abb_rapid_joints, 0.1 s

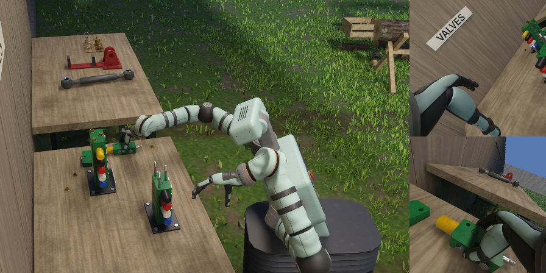R joints 109 70 -78 76 83 -95 147, 772 -380 24, 41 10 -91, 25 -97 1, 46, tips 12 11 105, 20 70 105, 5 70 105. L joints 134 121 -43 119 141 -113 73, 421 362 320, 33 0 -94, -94 0 -33, 81, tips 13 11 103, 20 -88 105, 5 -90 105. Torso joints 41. Base. Camera 506 1437 1157, -5 -86 -51, -100 3 4
T_ROB_R: MoveAbsJ [109.1,70.3,-78.0,75.8,83.1,-94.7,147.3], vmax, fine, tool0;
T_ROB_R: g_MoveTo 45.9;
T_ROB_R: Set_thumb [12.4,11.2,104.8];
T_ROB_R: Set_index [19.7,69.7,105.3];
T_ROB_R: Set_middle [4.9,69.7,105.1];
T_ROB_L: MoveAbsJ [134.1,121.4,-42.9,119.2,141.4,-113.3,73.2], vmax, fine, tool0;
T_ROB_L: g_MoveTo 80.6;
T_ROB_L: Set_thumb [12.8,10.7,103.2];
T_ROB_L: Set_index [19.9,-87.7,104.8];
T_ROB_L: Set_middle [5.1,-89.7,105.4];
Set_torso [41.3];
Set_base [0.0,0.0,0.0];

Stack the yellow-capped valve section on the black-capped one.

T_ROB_R: MoveAbsJ [109.3,70.3,-77.9,75.7,83.3,-94.9,147.2], vmax, fine, tool0;
T_ROB_R: g_MoveTo 31.0;
T_ROB_R: Set_thumb [15.7,43.7,95.8];
T_ROB_R: Set_index [18.2,50.7,102.3];
T_ROB_R: Set_middle [4.5,51.8,101.1];
T_ROB_L: Set_thumb [13.1,10.8,103.2];
T_ROB_L: Set_index [20.4,-89.4,103.9];
T_ROB_L: Set_middle [5.1,-89.9,105.4];
Set_base [0.0,0.2,0.0];
